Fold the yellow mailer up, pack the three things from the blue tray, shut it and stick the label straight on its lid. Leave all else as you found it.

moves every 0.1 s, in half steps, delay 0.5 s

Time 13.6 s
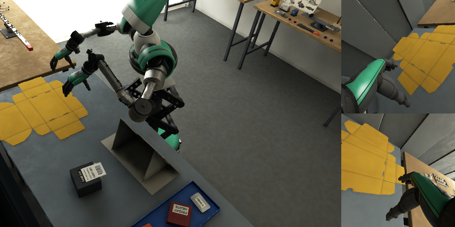C544 R370781620500600501406500465096t515488623i521606624m504606625r487607622l472604602e417758707 L412755544500600500594500535096t515512623i521394624m504394625r487393622l472396602e496741501

hold
R501500498
R505500493494500498500
R511500485488502493500
R520500474481502488500e499498502
R528496462474504480500e497494501
R536492452467506475500e497494501
R546488444460508467500e500498500
R554482436455510459500e499498502
R560470432448514449500e499496502
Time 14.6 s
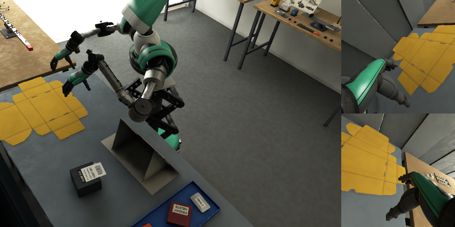C544 R372781618503600495406501466096t515488623i521606624m504606625r487607622l472604602e418758707 L412756544500600500594500535096t515512623i521394624m504394625r487393622l472396602e496741501

R565458430446518439500e499496502
R570442430444520428500e499496502
R568426434442524418500e499496502
R561410439442526407500e500496504
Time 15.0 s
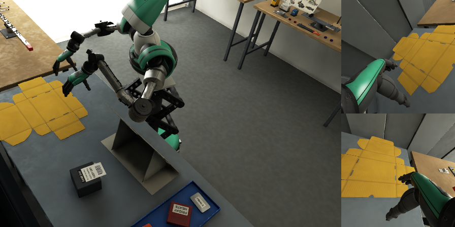C544 R381780606521593471406512469096t515488623i521606624m504606625r487607622l472604602e417757707 L412756544500600500594500535096t515512623i521394624m504394625r487393622l472396602e496741501

R549398447445528395500e500496504
R534386458448528384500e499496502
R515384470452528374500e501498503
R493386482456526365500e500498504
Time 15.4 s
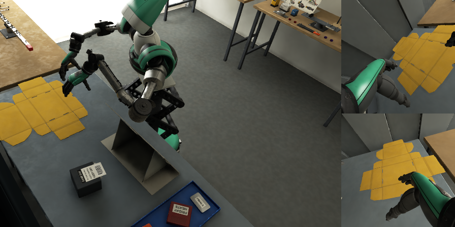C544 R393771592546565440411537471096t515488623i521606624m504606625r487607622l472604602e417757707 L412755544500600500594500535096t515512623i521394624m504394625r487393622l472396602e496741501

R471392492460524361500e500496504
R452406501464522353500e499498502
R436422507467518350500e499498502
R425448511468514349500e500498500
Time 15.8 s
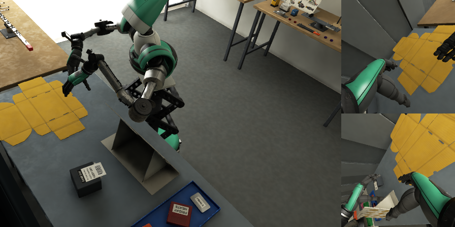C544 R404749580554498416447576463096t515488623i521606624m504606625r487607622l472604602e417756708 L412755544500600500594500535096t515512623i521394624m504394625r487393622l472396602e496741501

R417472514468512349500
R417496516470510349500
R423518517471508352500
R432536516472508355500
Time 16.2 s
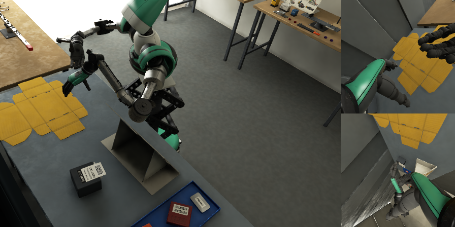C544 R396722578495438421530574440096t515488623i521606624m504606625r487607622l472604602e416755708 L412756544500600500594500535096t515512623i521394624m504394625r487393622l472396602e496741500

R443550516473510362500
R456560516474512369500
R470568513477514377500e502500501
R484570511480514385500e499496502
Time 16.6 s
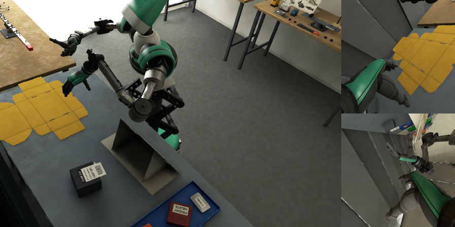C544 R377719581431465436568500426096t515488623i521606624m504606625r487607622l472604602e416754709 L412756544500600500594500535096t515512623i521394624m504394625r487393622l472396602e496741501

R495566511483516394500e499496502
R503564512485516404500e499498502
R509556510488516416500e499498502
R511550509490516428500e499496502
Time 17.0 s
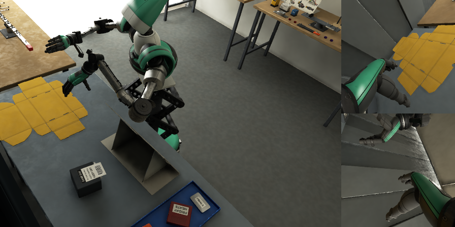C544 R366730584421521442536439429096t515488623i521606624m504606625r487607622l472604602e416753709 L412756544500600500594500535096t515512623i521394624m504394625r487393622l472396602e496741501

R515540506494514439500
R515532506496512450500
R515524506497508462500
R511518505499506473500
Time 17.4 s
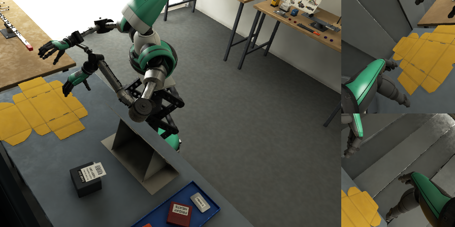C544 R366746587450565443473426438096t515488623i521606624m504606625r487607622l472604602e416753709 L412756544500600500594500535096t515512623i521394624m504394625r487393622l472396602e496741501

R506510502500504485500e497494501
hold
hold
hold
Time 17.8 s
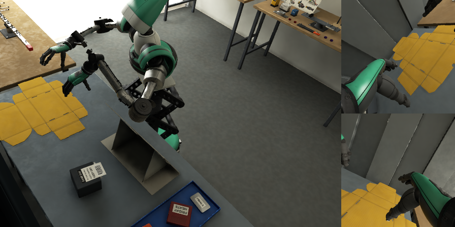C544 R370756588480579442435445448096t515488623i521606624m504606625r487607622l472604602e416753709 L412755544500600500594500535096t515512623i521394624m504394625r487393622l472396602e496741501

hold
hold
B499496504
B496488511
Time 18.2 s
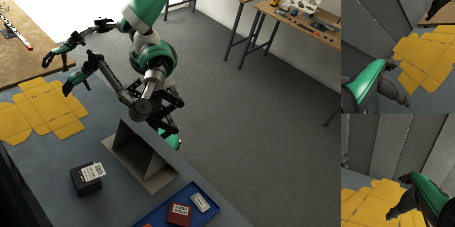C544 R371758589486581442428452450096t515488623i521606624m504606625r487607622l472604602e416752709 L412756544500600500594500535096t515512623i521394624m504394625r487393622l472396602e496741501

L501498503 B493478520
B490469527
B489462534
B487456539
B486451544
B485448546
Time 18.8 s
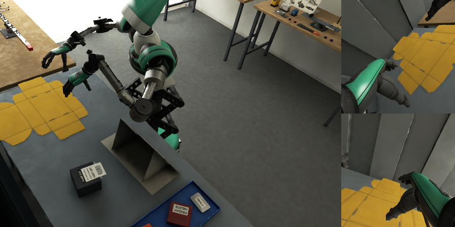C544 R371758588487581443429452448096t515488623i521606624m504606625r487607622l472604602e414752710 L413756544500600500593500536096t515512623i521394624m504394625r487393622l472396602e498741502

B485447548
B485448547
B485450545
B486454541
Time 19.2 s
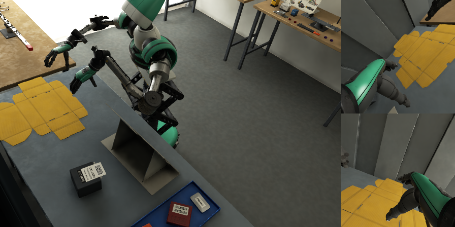C544 R375758593493581441435452441096t515488623i521606624m504606625r487607622l472604602e403752719 L421755553500600500589500546096t515512623i521394624m504394625r487393622l472396602e511741523

R501500498 B488459537
B490466530
B492474523
B495484515
